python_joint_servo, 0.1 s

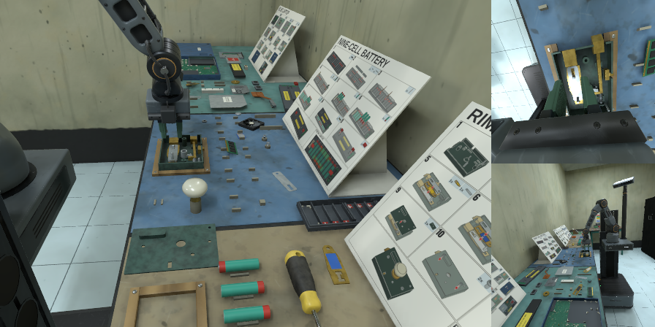R joints 62 22 127 29 27 -87, 274 -315 870, 25 0 -97, -1 -100 0, 27. Torso joints 479. Base. Camera -488 -370 1225, 85 -15 -51, -15 -99 4
arm.servo_j([1.085, 0.380, 2.212, 0.508, 0.479, -1.522])
arm.gripper.move(0.027)
torso.move(0.479)
base.move(0.000, 0.000, 0.000)

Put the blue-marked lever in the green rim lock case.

arm.servo_j([1.088, 0.373, 2.209, 0.493, 0.488, -1.495])
